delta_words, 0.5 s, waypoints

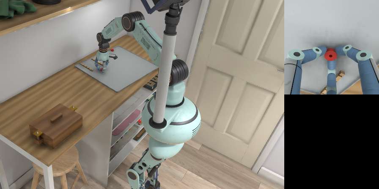R -143 1097 1687, 0 100 0, -62 0 -78, 21, tips 0 -20 146, 15 9 145, -15 9 145. Base. Camera 1115, 8 60 79, 99 -13 0

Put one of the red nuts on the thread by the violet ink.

R up 43 near 2 close 16t500513495i485492492m516491492
